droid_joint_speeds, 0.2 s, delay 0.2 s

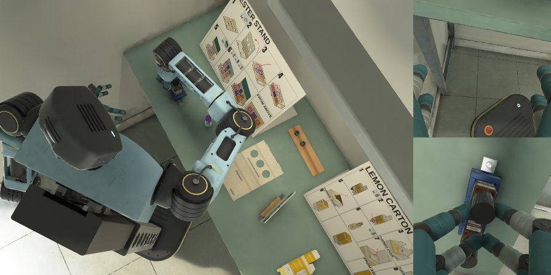R joints 59 10 -75 86 -122 94 91, 435 29 899, 1 3 -100, -94 34 0, 17, tips 18 -16 130, 19 18 131, -19 5 126, -19 -5 126. L joints -46 -1 19 123 -117 60 -155, 290 211 801, 54 -54 -64, -55 -81 21, 112, tips 19 66 131, 19 -66 131, -19 -66 131, -19 66 131. Torso joints 754. Base. Camera 5 -304 2177, 22 10 -97, 43 -90 0

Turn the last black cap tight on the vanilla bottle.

[0.00, 0.00, 0.00, 0.00, 0.00, 0.00, 0.00, 0.74, 0.003, -0.023, 0.002, 0.000, 0.022, 0.001, 0.000, 0.044, 0.012, 0.000, -0.040, 0.013, 0.00, 0.00, 0.00, 0.00, 0.00, 0.00, 0.00, 0.00, 0.000, 0.000, 0.000, 0.000, 0.000, 0.000, 0.000, 0.000, 0.000, 0.000, 0.000, 0.000, 0.000, 0.000, 0.000, 0.00]
